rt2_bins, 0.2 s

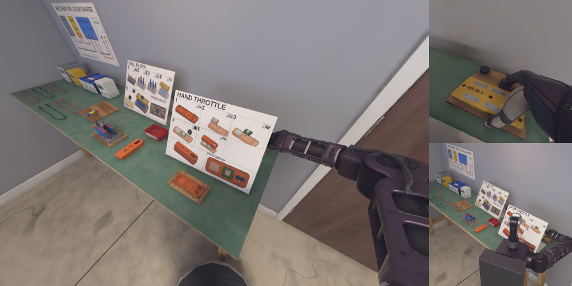R 662 -104 25, 18 46 -87, 93 -37 0, 69, tips 13 -1 104, 20 80 105, 5 80 105, -8 34 56, -18 33 50. Base. Camera 132 12 526, 70 12 -70, 17 -99 0

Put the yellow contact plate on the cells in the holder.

0 128 128 128 128 128 128 72 128 133 128 128 124 128 128 124 128 128 128 128 128 128 128 128 128 128
